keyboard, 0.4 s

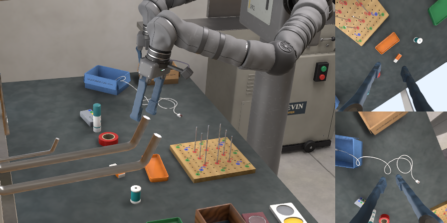R -24 789 1843, 0 100 0, 100 0 -10, 29. L -31 714 1413, -20 98 -4, -53 -14 -83, 62. Camera 899, 2 45 89, 100 -5 0

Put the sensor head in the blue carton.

R> d29 f1 s22 q16 z3
